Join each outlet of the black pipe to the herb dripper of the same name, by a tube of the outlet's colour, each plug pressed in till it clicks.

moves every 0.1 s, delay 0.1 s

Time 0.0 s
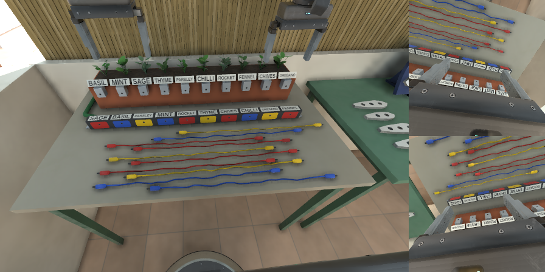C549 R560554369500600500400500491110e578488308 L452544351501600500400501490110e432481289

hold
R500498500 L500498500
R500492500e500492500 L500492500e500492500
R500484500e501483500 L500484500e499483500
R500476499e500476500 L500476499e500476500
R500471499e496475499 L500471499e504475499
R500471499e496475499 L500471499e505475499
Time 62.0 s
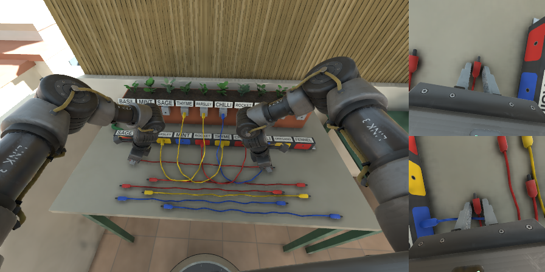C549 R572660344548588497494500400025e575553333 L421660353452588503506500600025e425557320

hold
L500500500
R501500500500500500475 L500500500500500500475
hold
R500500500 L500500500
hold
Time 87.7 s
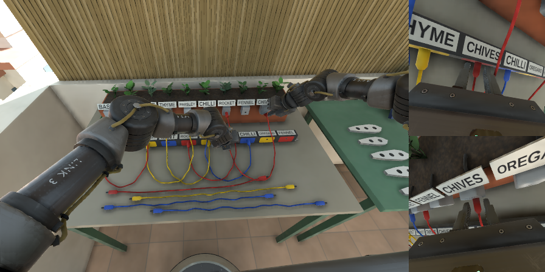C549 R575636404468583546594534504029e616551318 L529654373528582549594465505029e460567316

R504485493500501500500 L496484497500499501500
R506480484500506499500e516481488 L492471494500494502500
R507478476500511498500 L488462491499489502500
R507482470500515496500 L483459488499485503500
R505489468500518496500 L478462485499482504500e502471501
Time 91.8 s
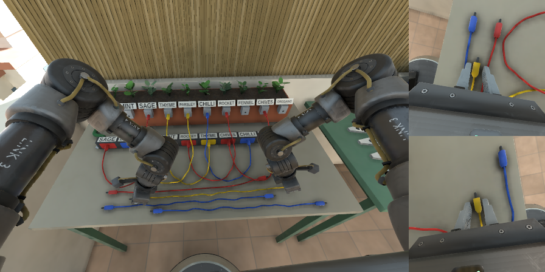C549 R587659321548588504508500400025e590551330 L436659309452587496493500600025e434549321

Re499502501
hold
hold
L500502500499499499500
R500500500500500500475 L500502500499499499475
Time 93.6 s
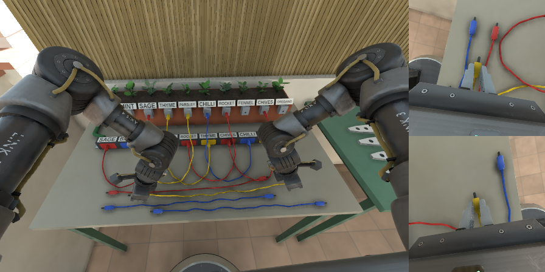C549 R586653321548588504508500400013e589544329 L437653309452588496492500600014e434542320

R494450500 L506450500
R495455499 L506455500
R496466499 L505466501e500470491
R497477500 L503477501e501479493
R498489500 L501489500e502488496
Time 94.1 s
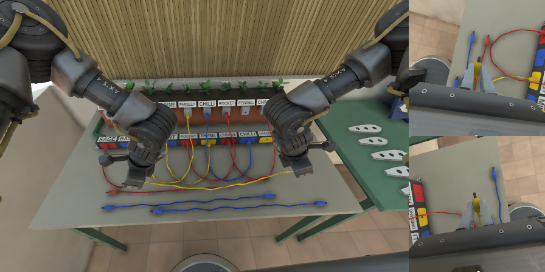C549 R583629321548588504508500400013e591524325 L440629310452588496492500600014e433522316

Le501495498
R500500500
L500500500
hold
B501500496
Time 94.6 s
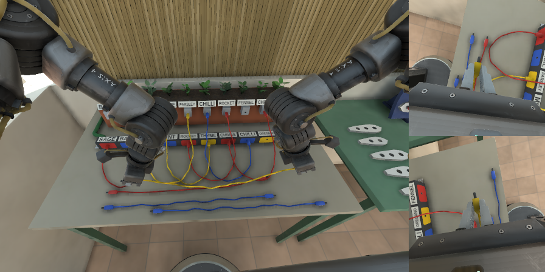C549 R582624321548588504508500400013e590521324 L441624310452588496492500600014e433518315

B505500485
B512500467
R502501501 B518499451
L503501503 B522499439
R503501501 B524498431
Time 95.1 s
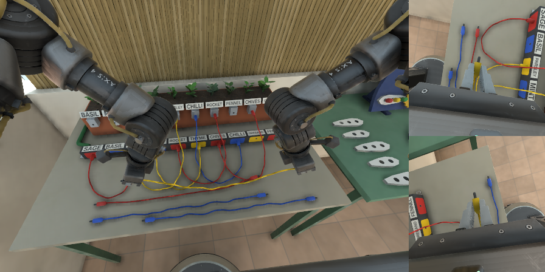C549 R582624321548588504508500400013e589521325 L441625310452588496492500600014e431518312

R502500499500501500500 B525498428
L501499499500501500500 B524498431
B522499440
B519499450
R498499500 L498500499 B513499463
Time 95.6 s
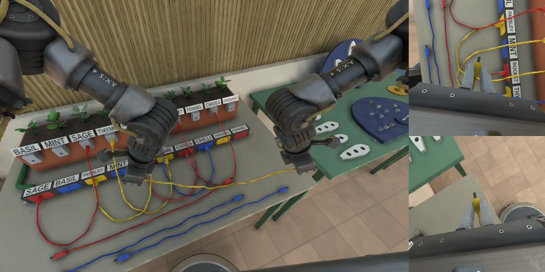C549 R582624321548588503507500400013e591521324 L441625310452588496493501600014e433519315

B507500479
R498499499
L498499497
R498499499500499500500
hold
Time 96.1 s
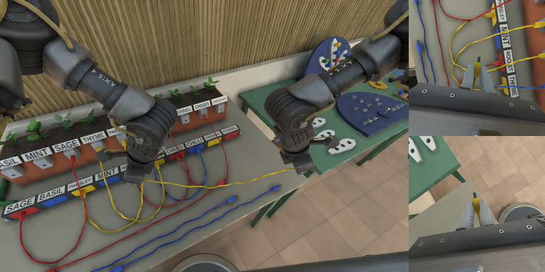C549 R582624321548588504507500400013e591521325 L441624310452588496493500600014e433519315

hold
hold
hold
hold
hold
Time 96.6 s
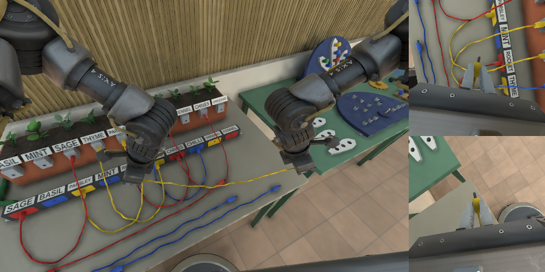C549 R582624321548588504508500400013e591521324 L441624310452588496493500600014e433518315

hold
R500500501 L501500500
R498498503501497500500 L505498502501502500500
R496496507501494500500e492491499 L510496504501504500500
R493493514502489500500e487485498 L517494507502507500500
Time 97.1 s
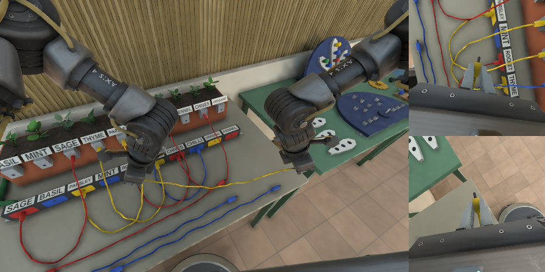C549 R582624322548588505510500401013e590521324 L442624310452588497494500600014e434518315

R491490520503485501500e489483496 L524492509503509500500
R489489523503481501500e494486496 L531489513504512500500
R489488524504480501500 L536487515504514500500
R488488525504480501500 L538487516504515500500
R487488525504480502500 L539487515505515499500
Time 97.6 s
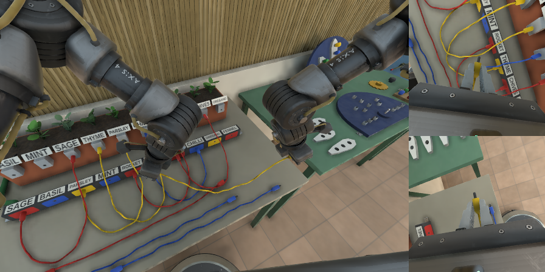C549 R577619332543588522538505408013e586514323 L456619316453588511513495599014e446515313

R487488525503480502500 L539487516505515499500
R487488525503480502500 L539487515504515498500
R486488525503480502500 L539487516504515498500e525488487
R486488524503480503500 L539487515504515498500e523490488
R486488523503480503500e527503491 L539487515504515498500e521492488
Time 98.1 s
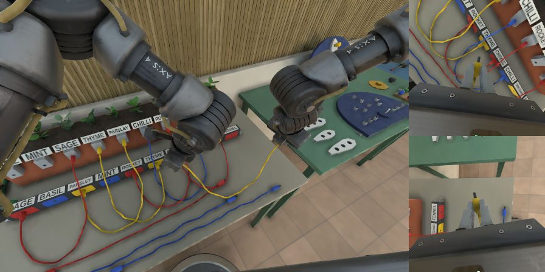C549 R570613344529587539566511426013e592511320 L475613324460587529538487592014e459510308

R486488524503480503500e530505490 L540487515504515498500e517495491
R486488524503480503500e529506490 L540487516504516498500e514498494
R486487524503479504500 L540487515504516497500e509504499
R485487523502479504500e532511489 L540488514504515497500e504510504
R485488522502480503500 L539489515504515497500e504511504
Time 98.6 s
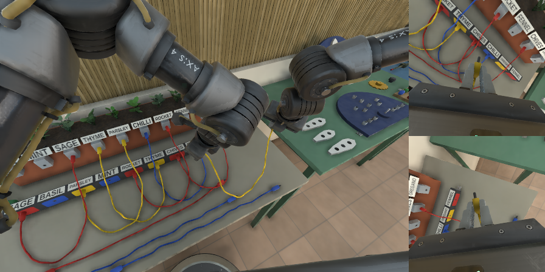C549 R563607356509586550587518454013e605513315 L495607331473586543560480578014e467508304

R485489522501480503500 L540493517504515497500e504515506
R485490522501480504500 L538499519503515497500e505517506
R485491523501479504500 L532511520503515496500
R484493523501479504500 L526522521503515496500
R483497522501480504500 L515532519503515496500
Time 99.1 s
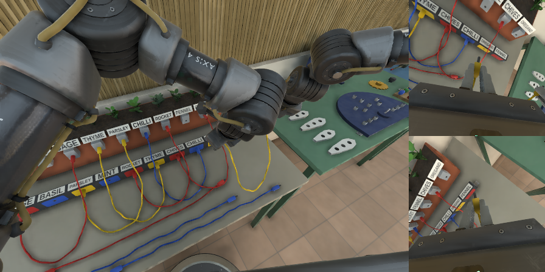C549 R556602368486585550596524487013e617519311 L513607341490584553576473559014e470516307

R482501522501480504500 L506537517503515496500
R482504521500480504500 L500540516502513496500
R483508520500480504500 L498542515501510496500e477541519
R484512518500480504500 L496543515501506498500e477551518
R484517517500480503500 L495543515e483553514
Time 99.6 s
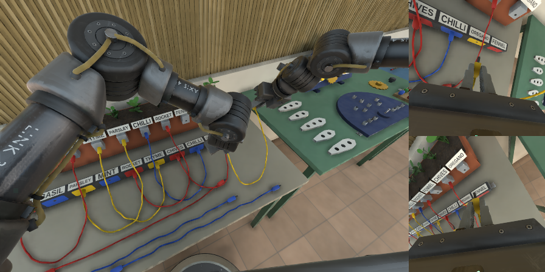C549 R548604378464584542593530519013e619526312 L516625349506583556585466541014e464530314

R482525518499483503500 L496542515e488551509
R480532521499486502500 L496542515e491545505
R478541524 L497543514e493542503
R477544526500497501500 L498540515e493542500
R478544526 L507531516
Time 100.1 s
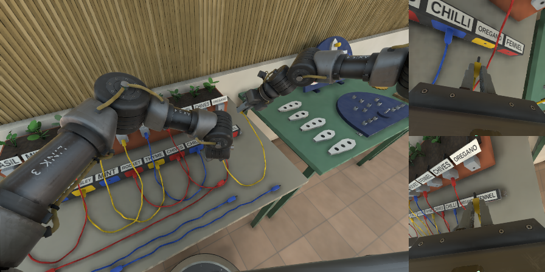C549 R538619389453583530585534540013e609536321 L514647357506582556585466540014e458554318

R480540525 L515521515e511527494
R485532519 L519510511e514518494
R491521513 L515503507e508512496
R495511506 L509500503
hold
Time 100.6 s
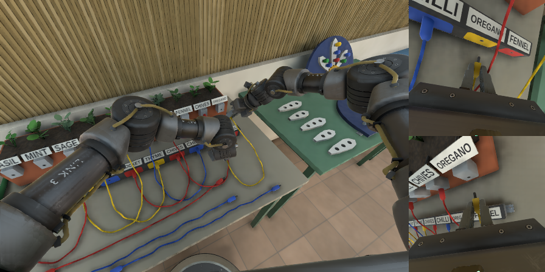C549 R530635398452582531585535540013e594550328 L520655363507582556585466540014e461567316

hold
hold
R500499500
hold
R499499501 L499500500
R495500505 L495500505
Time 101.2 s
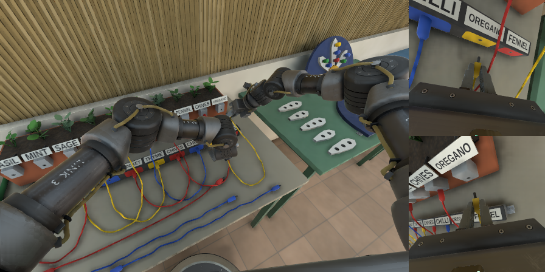C549 R530636399452582531585534540013e594551329 L521655363507582557585466540014e462568316

R490500510 L491499510
R488501512500500499500 L489499513499500500500
R490500513 L490499513
R493500512 L492499512
R494500511 L494499511
